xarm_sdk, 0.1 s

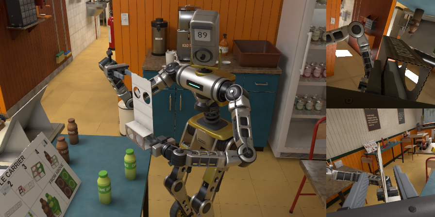R 442 -118 1254, 5 100 -1, 100 -5 3, 45. L 435 40 993, -5 -100 0, 100 -5 -5, 2. Base. Camera 1194 1021 1744, -58 -68 -44, -76 65 1
right.set_servo_cartesian([441.9, -118.2, 1254.1, 103.3, -88.1, 164.1])
right.set_gripper_position(346)
left.set_servo_cartesian([435.1, 40.1, 992.9, -95.4, 87.1, 172.0])
left.set_gripper_position(17)
base.move(0.0, 0.0, 0.0)

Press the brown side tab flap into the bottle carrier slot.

right.set_servo_cartesian([428.1, -87.7, 1263.0, -82.6, -89.4, -10.1])
left.set_servo_cartesian([432.8, 38.7, 988.9, -128.4, 89.6, 138.6])
left.set_gripper_position(0)
base.move(-0.1, 0.0, 0.0)
